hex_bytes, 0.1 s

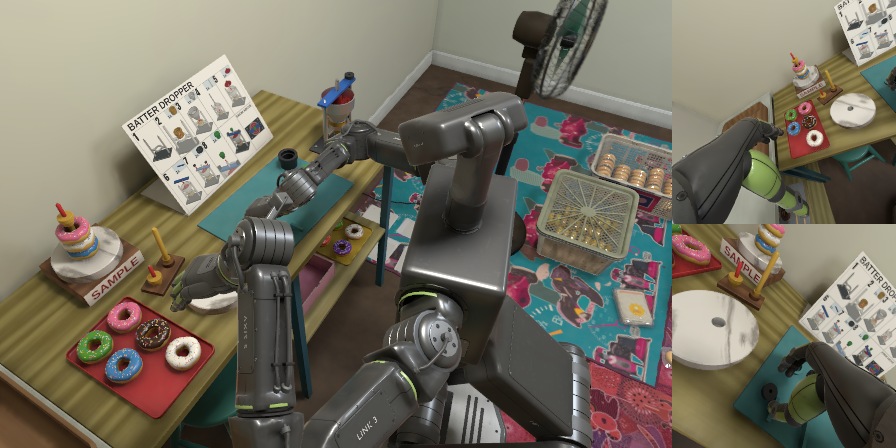R -191 930 809, 0 100 0, -89 0 45, 44, tips 15 17 124, 24 76 125, 6 76 125, -10 40 66, -21 39 60. L -194 676 451, 0 100 0, 95 0 -30, 96, tips 15 12 123, 21 -106 124, 4 -106 125, -13 -107 122, -28 -104 102. Base. Camera 1791, -1 74 67, 100 1 0

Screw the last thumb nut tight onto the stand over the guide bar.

7F480086D8008008009E28018128008007DF8008007EC800800800800800800800800800800800800800000800800800800800800800800800800800800800800800800800800
